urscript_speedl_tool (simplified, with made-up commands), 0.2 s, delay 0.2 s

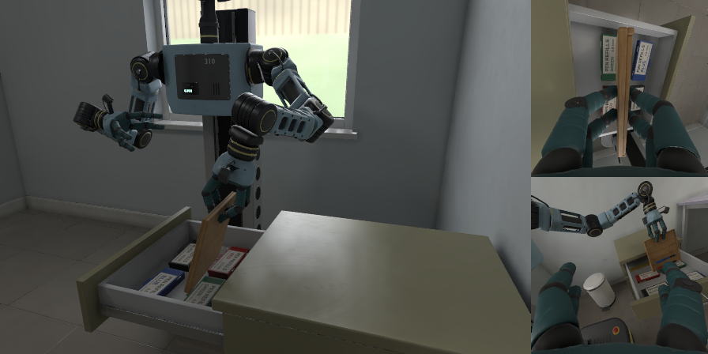R -349 178 1033, 91 16 -39, -42 32 -85, 112, tips 19 -66 131, 19 66 131, -19 66 131, -19 -66 131. L -95 294 709, -33 94 7, -91 -34 23, 1, tips 19 9 130, 19 -8 130, -19 -8 130, -19 9 131. Camera 377, 0 29 96, 100 0 0

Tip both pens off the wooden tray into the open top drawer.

right: speedl(in_tool([0.000, 0.000, 0.000, 0.00, 0.00, 0.00]), a=5)
right: rq_move(0)
right: set_thumb([0.000, 0.000, 0.000])
right: set_index([0.000, 0.000, 0.000])
right: set_middle([0.000, 0.000, 0.000])
right: set_ring([0.000, 0.000, 0.000])
left: speedl(in_tool([0.007, 0.104, 0.030, 0.67, 0.00, 0.06]), a=5)
left: rq_move(255)
left: set_thumb([0.000, 0.000, 0.000])
left: set_index([0.000, 0.000, 0.000])
left: set_middle([0.000, 0.000, 0.000])
left: set_ring([0.000, 0.000, 0.000])
